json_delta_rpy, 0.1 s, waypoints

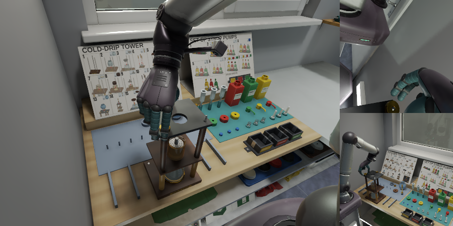R 374 95 1090, 0 0 -100, -79 62 0, 39, tips 15 20 124, 23 74 126, 6 74 125, -10 40 66, -21 38 55. Base. Camera 93 226 1383, 69 -36 -63, -41 -91 6

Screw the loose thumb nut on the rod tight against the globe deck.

{"arm": {"position": {"x": -14.9, "y": 3.3, "z": 1.4}, "rotation": {"roll": 0.2, "pitch": -0.1, "yaw": -0.4}, "thumb": {"thumb_x": 0.1, "thumb_y": 0.1, "thumb_z": 0.0}, "index": {"index_x": 1.0, "index_y": 1.1, "index_z": 0.0}, "middle": {"middle_x": 0.0, "middle_y": 0.7, "middle_z": -0.2}, "ring": {"ring_x": -0.1, "ring_y": 0.1, "ring_z": 0.1}, "little": {"little_x": 0.2, "little_y": 0.0, "little_z": 0.1}}, "base": {"forward": -0.5, "left": -0.4, "turn_left": 0.0}}
